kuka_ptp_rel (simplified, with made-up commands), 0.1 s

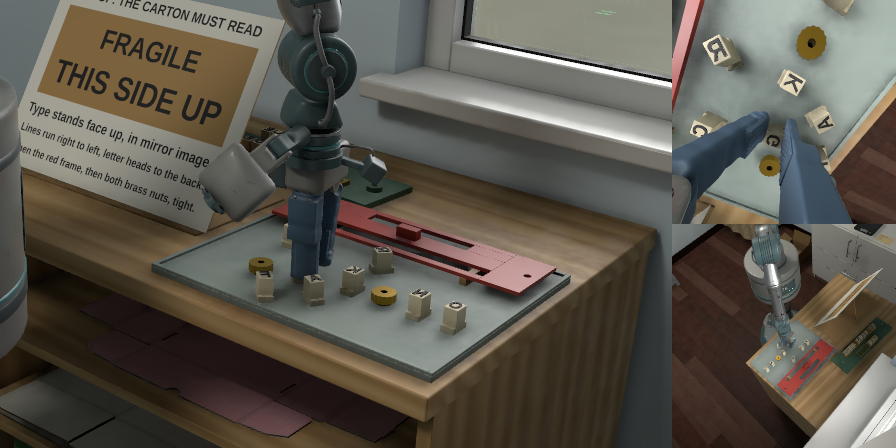R joints 21 53 116 -2 11 -140, 464 -168 29, 0 -1 -100, -86 -51 1, 20. Torso joints 349. Base. Camera -241 -1151 576, 56 74 -37, 81 -58 6

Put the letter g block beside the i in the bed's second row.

GRIP(12.1)
